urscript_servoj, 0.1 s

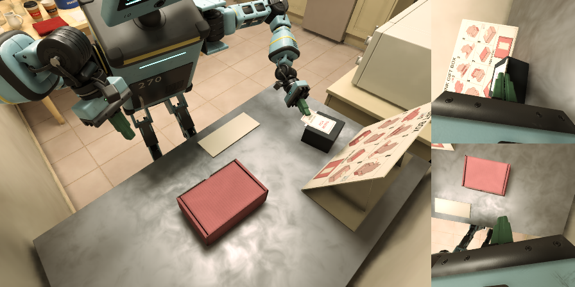R joints 153 52 -91 111 111 -90 30, 468 -215 1129, 24 18 -96, 51 -86 -3, 0. L joints 126 97 -131 122 -67 -20 61, 494 416 884, 94 -28 -22, -25 -9 -96, 0. Torso joints 375. Base. Camera 913 -232 1555, -55 31 -77, 52 85 -3
servoj([2.6656, 0.9146, -1.5927, 1.9333, 1.9456, -1.5746, 0.5318]) # right
rq_move(255) # right
servoj([2.1997, 1.6858, -2.2868, 2.1243, -1.1759, -0.3552, 1.0668]) # left
rq_move(254) # left
set_torso([0.375])
set_base([0.000, 0.000, 0.0000])

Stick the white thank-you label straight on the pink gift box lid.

servoj([2.6660, 0.9151, -1.5925, 1.9342, 1.9459, -1.5747, 0.5323]) # right
servoj([2.1979, 1.6947, -2.2822, 2.1327, -1.1696, -0.3507, 1.0562]) # left
rq_move(248) # left
set_base([0.000, 0.000, -0.0003])
